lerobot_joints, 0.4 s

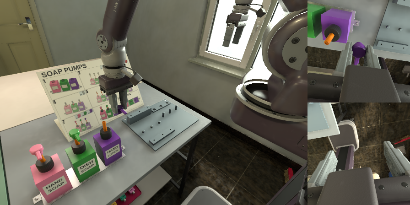R joints 17 4 17 119 0 40 -16, 349 -275 362, 0 0 -100, 0 -100 0, 94. L joints 18 31 35 86 0 29 -18, 436 309 197, -2 0 -100, -1 -100 0, 27. Torso joints 860. Base. Camera 35 536 519, 59 -59 -55, -68 -73 5
{"right_j1.pos": 16.6, "right_j2.pos": 3.6, "right_j3.pos": 17.0, "right_j4.pos": 119.2, "right_j5.pos": -0.2, "right_j6.pos": 40.2, "right_j7.pos": -16.5, "right_grip.pos": 100, "left_j1.pos": 17.7, "left_j2.pos": 30.9, "left_j3.pos": 35.2, "left_j4.pos": 86.0, "left_j5.pos": -0.3, "left_j6.pos": 29.2, "left_j7.pos": -18.1, "left_grip.pos": 28, "t1.pos": 859.7, "forward.pos": 0.0, "left.pos": 0.0, "turn_left.pos": 0.0}

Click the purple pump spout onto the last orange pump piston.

{"right_j1.pos": 16.6, "right_j2.pos": 3.6, "right_j3.pos": 17.0, "right_j4.pos": 119.1, "right_j5.pos": -0.3, "right_j6.pos": 40.1, "right_j7.pos": -16.4, "right_grip.pos": 100, "left_j1.pos": 26.1, "left_j2.pos": 33.4, "left_j3.pos": 32.6, "left_j4.pos": 82.3, "left_j5.pos": -1.9, "left_j6.pos": 33.3, "left_j7.pos": -25.2, "left_grip.pos": 1, "t1.pos": 859.7, "forward.pos": -0.2, "left.pos": 0.0, "turn_left.pos": 0.0}
